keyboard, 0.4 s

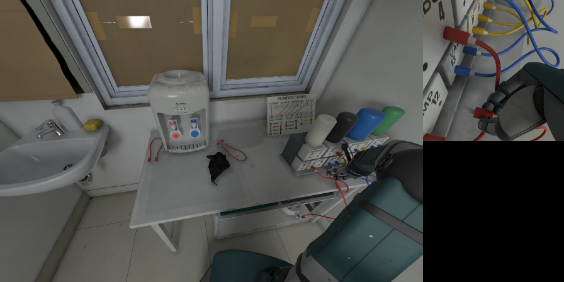R 604 597 416, -31 87 38, 94 34 -2, 8, tips 14 33 124, 20 56 126, 4 55 126. Base. Camera 1397, 0 66 75, 100 0 0

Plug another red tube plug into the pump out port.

> d1 f6 w9 x8
